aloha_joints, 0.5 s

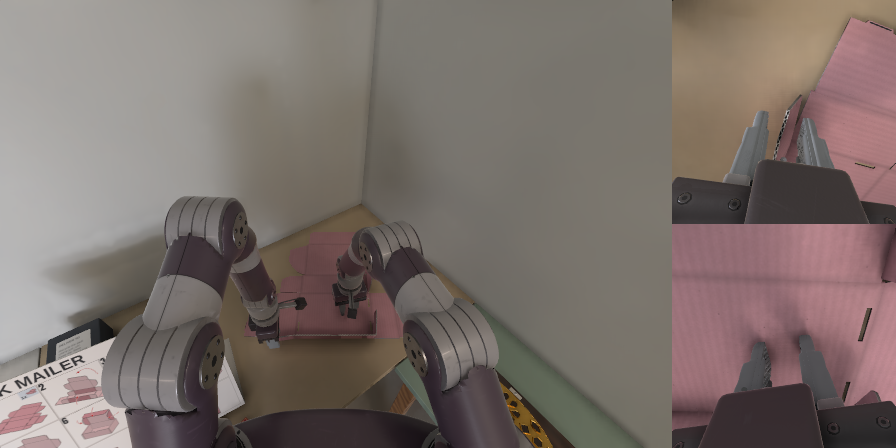R joints -20 54 22 78 0 27 7, 474 -36 15, 0 0 -100, 23 -97 0, 30. L joints -3 30 30 113 3 7 98, 360 174 63, -1 -1 -100, 99 14 -1, 30. Torso joints 742. Base. Camera 21 1 823, 72 0 -69, 1 -100 0
[-0.047, 0.531, 0.522, 1.969, 0.047, 0.128, 1.709, 0.32, -0.352, 0.939, 0.384, 1.356, 0.003, 0.464, 0.122, 0.32, 0.742, 0.000, 0.000, 0.000]

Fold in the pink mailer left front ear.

[-0.045, 0.532, 0.520, 1.965, 0.048, 0.133, 1.705, 0.00, -0.351, 0.960, 0.385, 1.342, 0.001, 0.456, 0.123, 0.32, 0.741, 0.000, 0.000, 0.000]
